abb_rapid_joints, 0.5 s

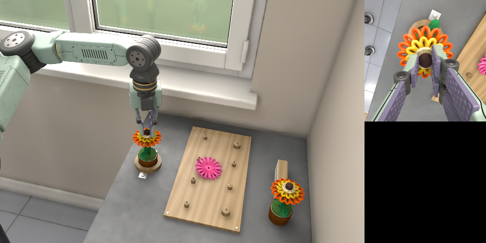R joints -90 102 76 109 73 99 -122, 601 246 150, 0 0 -100, 99 16 0, 17. Torso joints 565. Base. Camera 664 -531 822, 4 77 -64, 100 -2 4
MoveAbsJ [-90.1,102.5,75.8,109.4,73.2,98.5,-121.6], vmax, fine, tool0;
g_MoveTo 16.6;
Set_torso [565.4];
Set_base [0.0,0.0,0.0];

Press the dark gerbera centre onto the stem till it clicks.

MoveAbsJ [-90.2,102.6,75.6,109.3,72.8,98.6,-121.5], vmax, fine, tool0;
g_MoveTo 8.6;
Set_base [0.1,0.0,0.0];
